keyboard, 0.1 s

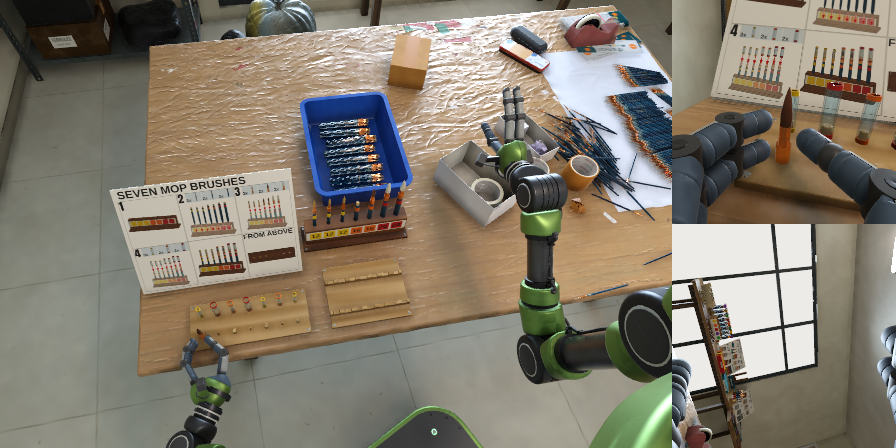R 392 752 763, -17 -26 95, 4 -97 -25, 126, tips 0 -75 146, 12 74 147, -12 74 147. L -288 1111 333, -33 -1 94, 94 0 33, 17, tips 0 17 145, 12 -17 147, -12 -16 147. Base. Camera 1912, 3 85 52, 100 -3 0

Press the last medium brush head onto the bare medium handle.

L> a1 f2 w3
